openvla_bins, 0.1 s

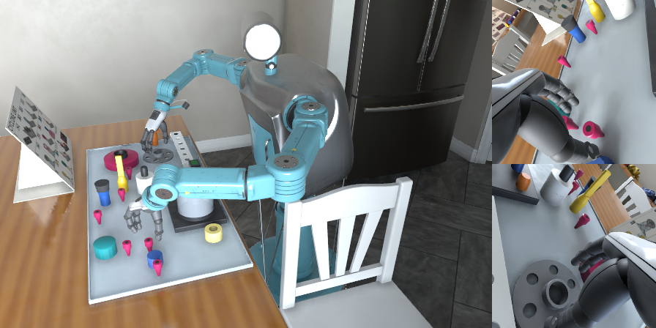R -344 -72 1667, 0 87 49, -53 41 -74, 81, tips 15 -2 124, 22 95 125, 4 95 126. L -266 181 1161, 0 87 49, 85 25 -47, 61, tips 15 -9 125, 21 -85 125, 4 -85 126. Base. Camera 804, 0 -87 -49

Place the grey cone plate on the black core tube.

128 129 128 128 128 128 206 128 132 129 128 126 128 128 126 128 128 128 128 128 128 128 161 128 128 128 128 128 128 128 128 128 128 128 128
